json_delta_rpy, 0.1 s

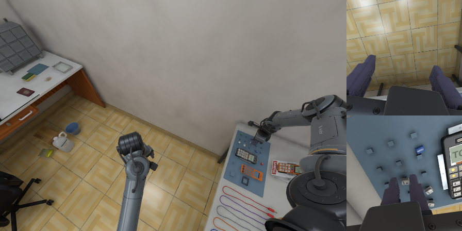R 152 -726 843, 0 0 -100, -20 98 0, 20. L 456 -81 1074, 0 0 -100, 0 -100 0, 94. Base. Camera 213 -49 1730, 43 -39 -82, -68 -74 0

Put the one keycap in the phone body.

{}
